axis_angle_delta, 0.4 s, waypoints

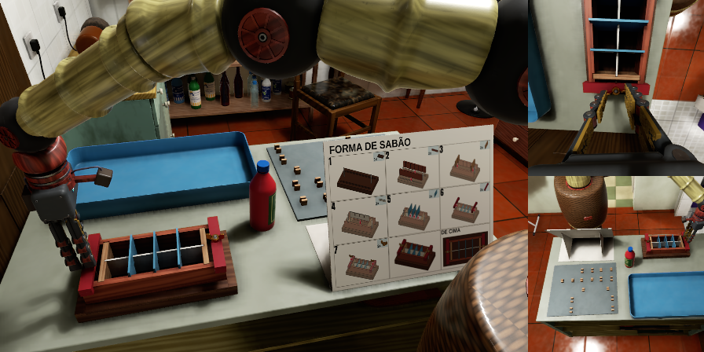R 577 594 115, 0 0 -100, -99 15 -1, 35. Base. Camera -14 502 678, 71 -35 -61, -44 -90 1

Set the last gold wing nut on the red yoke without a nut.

position: 0.2 0.0 -0.2; rotation: 0.00 0.00 -1.00 17.3; gripper: 0.0
base: 0.0 0.0 0.0
